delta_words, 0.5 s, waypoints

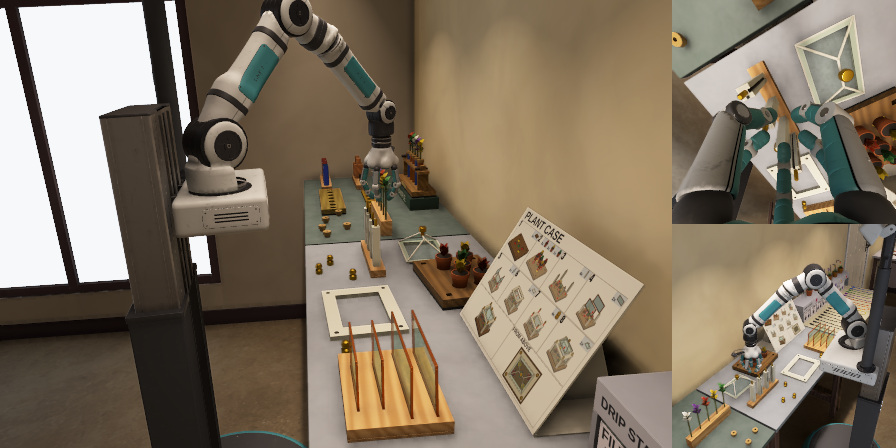R 122 407 1522, -1 100 3, 24 3 -97, 38, tips 0 -27 147, 26 -8 147, 16 22 147, -16 22 146, -26 -8 147. Base. Camera 1430, -1 31 95, 100 5 0

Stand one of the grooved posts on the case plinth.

R left 43 down 10 away 54 tipnear 2 cw 9 close 1t500500500i500500501m500500500r500500500l500500500 B500500500
